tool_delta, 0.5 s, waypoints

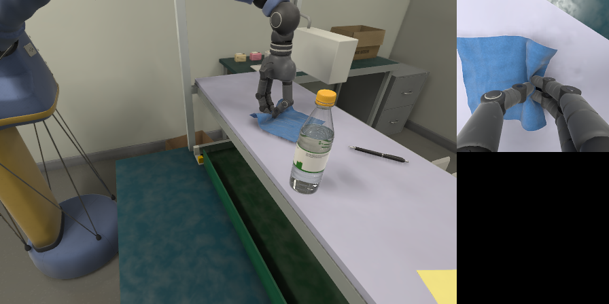R 148 356 726, 0 100 -1, -70 0 71, 0, tips 0 -10 176, 15 6 178, -15 6 178. Camera 728, 1 58 81, 100 -1 0

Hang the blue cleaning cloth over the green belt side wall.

R524497447499500500500t500520490i500484492m500486493
